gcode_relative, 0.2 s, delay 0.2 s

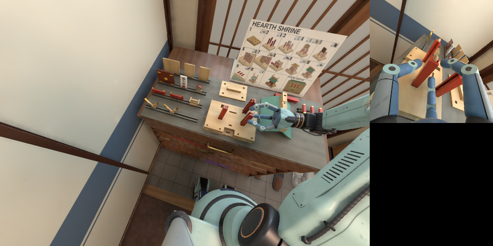R 380 31 123, -4 98 -20, 100 5 2, 44, tips 0 -30 146, 26 15 146, -25 15 146. Base. Camera 30 228 641, 40 12 -91, 30 -95 0

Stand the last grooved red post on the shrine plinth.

G91 G1 X1.8 Y-15.1 Z9.4 A-0.3 B1.0 C0.0 S43.8
